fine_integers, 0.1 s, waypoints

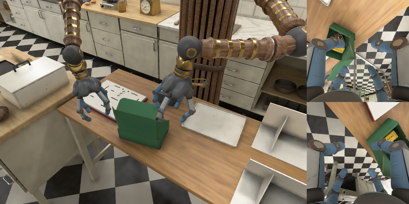R 778 -297 189, 9 26 -96, 3 96 27, 102, tips 0 -61 179, 61 0 179, 0 61 179, -61 0 179. L 730 58 268, 14 -17 -97, 20 97 -14, 102, tips 0 61 179, 61 0 179, 0 -60 179, -61 0 179. Base. Camera 1333 276 863, -69 -33 -65, -41 91 -3
77810,-29663,18904,596,30293,4113,10184,0,-6073,17911,6097,-22,17880,-24,6070,17864,-6086,-39,17888,72999,5760,26841,2816,29586,-2396,10190,0,6124,17876,6069,8,17917,-31,-6026,17898,-6069,-5,17890,0,0,0

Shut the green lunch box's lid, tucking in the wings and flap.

77829,-29646,18889,621,30218,4128,10231,0,-6123,17903,6109,-23,17873,-24,6083,17856,-6098,-39,17880,74106,8397,23074,-276,29979,-3355,10241,0,6241,17850,6081,1,17910,-31,-6021,17889,-6078,0,17911,-16,0,-2
